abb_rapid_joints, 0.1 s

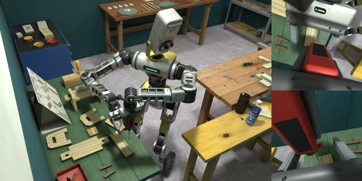R joints 64 38 -73 109 59 -33 13, 498 30 1000, 45 78 -43, 87 -50 0, 78. L joints 106 18 -96 77 109 -90 -59, 484 39 1047, -4 -8 -100, -88 48 0, 42. Torso joints 410. Base. Camera 1267 475 1988, -70 -35 -63, -46 89 1
T_ROB_R: MoveAbsJ [64.5,37.9,-73.2,109.1,59.4,-32.7,13.0], vmax, fine, tool0;
T_ROB_R: g_MoveTo 78.3;
T_ROB_L: MoveAbsJ [105.6,17.6,-95.8,77.5,109.0,-89.6,-59.3], vmax, fine, tool0;
T_ROB_L: g_MoveTo 41.9;
Set_torso [409.8];
Set_base [0.0,0.0,0.0];

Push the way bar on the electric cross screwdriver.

T_ROB_R: MoveAbsJ [64.4,37.9,-73.2,109.2,59.2,-32.8,13.1], vmax, fine, tool0;
T_ROB_L: MoveAbsJ [105.6,17.5,-95.8,77.5,109.1,-89.8,-59.3], vmax, fine, tool0;
T_ROB_L: g_MoveTo 31.8;
Set_base [0.2,0.1,0.0];
